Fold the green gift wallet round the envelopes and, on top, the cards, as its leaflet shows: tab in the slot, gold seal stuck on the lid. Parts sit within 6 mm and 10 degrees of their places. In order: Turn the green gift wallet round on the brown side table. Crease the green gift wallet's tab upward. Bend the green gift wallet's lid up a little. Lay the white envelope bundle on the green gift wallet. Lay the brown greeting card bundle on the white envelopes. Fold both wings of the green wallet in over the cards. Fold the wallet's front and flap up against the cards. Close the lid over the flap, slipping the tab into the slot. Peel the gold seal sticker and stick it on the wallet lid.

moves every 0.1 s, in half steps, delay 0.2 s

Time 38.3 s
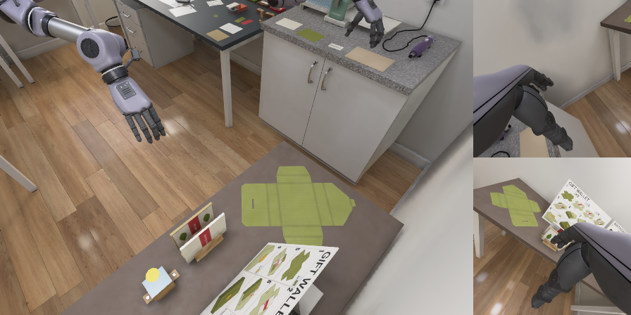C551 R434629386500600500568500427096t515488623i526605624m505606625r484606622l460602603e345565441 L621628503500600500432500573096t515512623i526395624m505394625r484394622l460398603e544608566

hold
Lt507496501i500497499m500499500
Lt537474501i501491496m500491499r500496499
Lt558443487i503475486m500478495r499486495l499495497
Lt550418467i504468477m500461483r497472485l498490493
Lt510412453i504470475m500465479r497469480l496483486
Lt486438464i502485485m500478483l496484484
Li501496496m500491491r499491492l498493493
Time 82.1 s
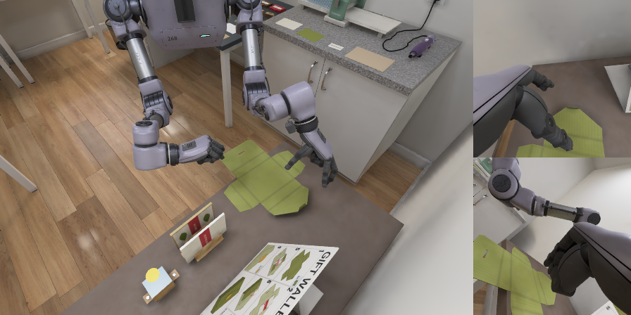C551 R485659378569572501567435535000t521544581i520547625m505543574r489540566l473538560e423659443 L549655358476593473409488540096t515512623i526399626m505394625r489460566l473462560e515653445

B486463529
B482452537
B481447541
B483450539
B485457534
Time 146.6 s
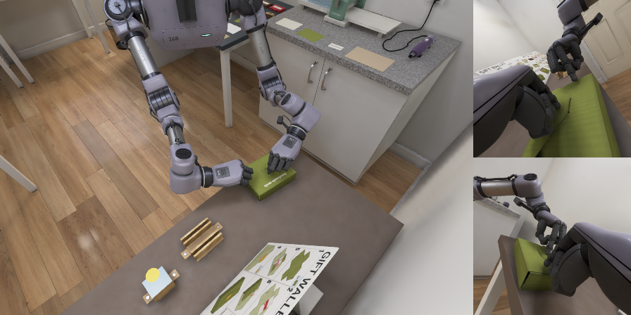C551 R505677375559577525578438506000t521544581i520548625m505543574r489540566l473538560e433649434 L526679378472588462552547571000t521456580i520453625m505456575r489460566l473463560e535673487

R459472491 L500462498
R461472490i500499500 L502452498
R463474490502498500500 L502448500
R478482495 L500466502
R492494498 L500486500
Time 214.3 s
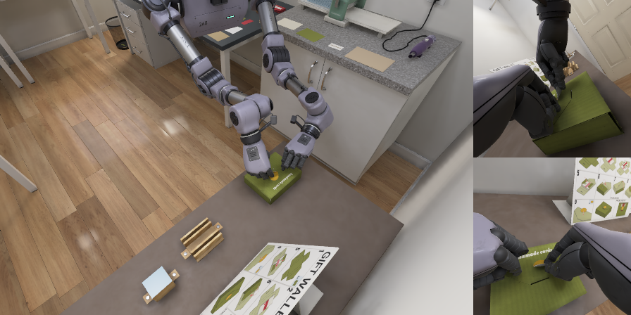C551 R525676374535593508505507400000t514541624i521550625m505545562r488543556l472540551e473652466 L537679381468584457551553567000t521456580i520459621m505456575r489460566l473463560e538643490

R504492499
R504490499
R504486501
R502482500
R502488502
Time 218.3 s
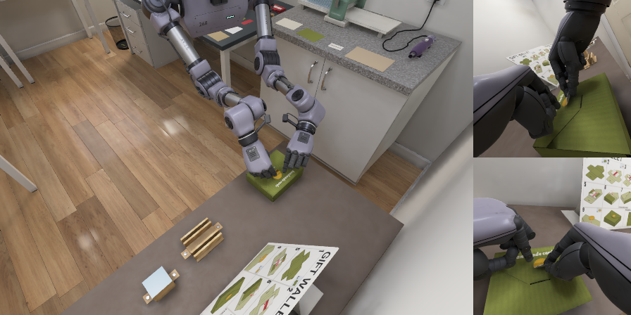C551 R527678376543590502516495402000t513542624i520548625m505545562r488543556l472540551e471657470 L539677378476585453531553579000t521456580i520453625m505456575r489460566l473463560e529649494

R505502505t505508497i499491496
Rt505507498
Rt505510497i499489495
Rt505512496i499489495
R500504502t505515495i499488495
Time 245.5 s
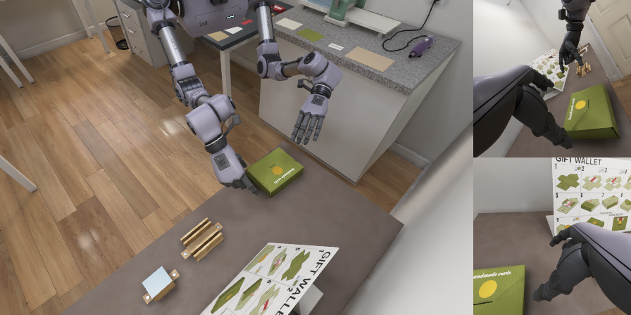C551 R506661359545588515522505403060t515496625i525598626m505544574r489540566l473538559e455648448 L550656400477587456540550577096t515511623i526397625m505394625r484396622l461400604e533657501

hold
hold
hold
hold
hold
hold
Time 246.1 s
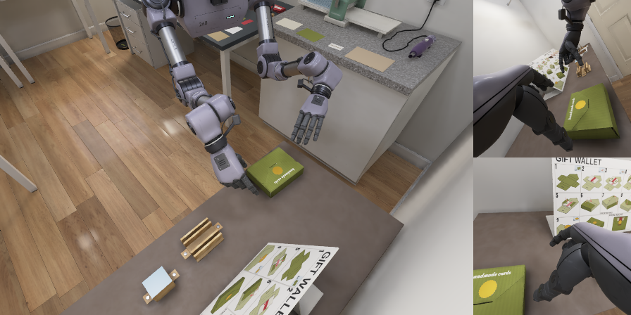C551 R506661359545588515522505403060t515496625i525598626m505544574r489540566l473538559e455648448 L550656400477587456540550577096t515512623i526397625m505394625r484393622l461399604e533657501

hold
hold
hold
hold
hold
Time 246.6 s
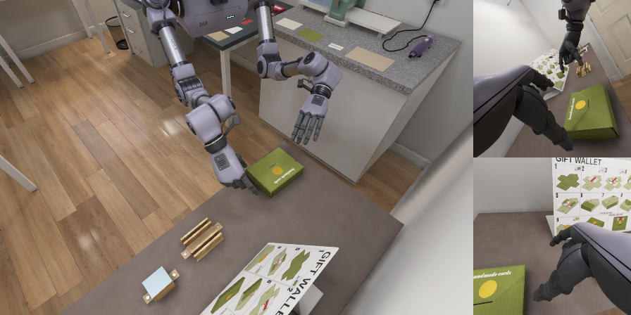C551 R506661359545588515522505403060t515496625i525598626m505544574r489540566l473538559e455648448 L550656400477587456540550577096t515512623i526397625m505394625r484393622l461399604e533657501

done
